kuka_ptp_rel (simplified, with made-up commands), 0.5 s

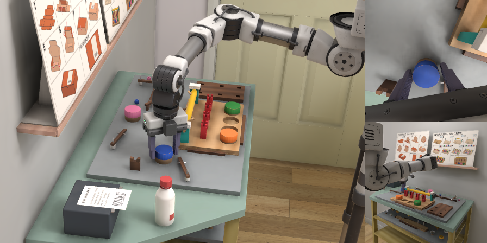R joints 3 99 -98 89 -81 82 -46, 667 370 40, 1 0 -100, -76 -65 -1, 57. Torso joints 616. Base. Camera 226 1707 953, 24 -83 -50, -95 -31 4

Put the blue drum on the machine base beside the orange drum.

GRIP(41.8)
